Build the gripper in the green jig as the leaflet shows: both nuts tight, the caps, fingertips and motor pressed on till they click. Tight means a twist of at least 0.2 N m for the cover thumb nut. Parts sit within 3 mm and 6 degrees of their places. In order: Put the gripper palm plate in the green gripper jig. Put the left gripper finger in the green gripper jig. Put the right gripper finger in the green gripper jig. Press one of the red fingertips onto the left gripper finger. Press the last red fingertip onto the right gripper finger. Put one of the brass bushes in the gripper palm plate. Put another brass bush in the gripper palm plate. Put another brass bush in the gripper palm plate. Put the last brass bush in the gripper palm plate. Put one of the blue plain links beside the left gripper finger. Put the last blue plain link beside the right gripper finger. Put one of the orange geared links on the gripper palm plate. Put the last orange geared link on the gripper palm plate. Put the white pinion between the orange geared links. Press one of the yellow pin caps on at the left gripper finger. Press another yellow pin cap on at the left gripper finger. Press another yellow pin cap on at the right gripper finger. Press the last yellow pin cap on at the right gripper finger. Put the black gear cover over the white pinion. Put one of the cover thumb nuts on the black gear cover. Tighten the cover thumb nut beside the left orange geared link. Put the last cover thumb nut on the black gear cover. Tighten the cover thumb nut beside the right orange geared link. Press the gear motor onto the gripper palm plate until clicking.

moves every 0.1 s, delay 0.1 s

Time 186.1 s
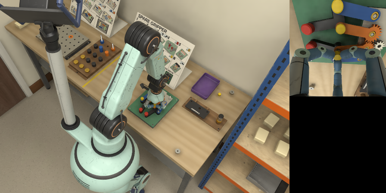C555 R519813452500600500592500540013t500485631i513507630m489507630e501667432

hold
R500501501
R501504502501500500500
R501505502501498500500
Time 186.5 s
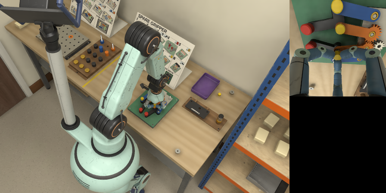C555 R519813453500600500592500540013t500484631i513507630m489507630e501667432

R501505501501491500500
R500505500500485500500
R500504500500483500500
R500504501500483500500
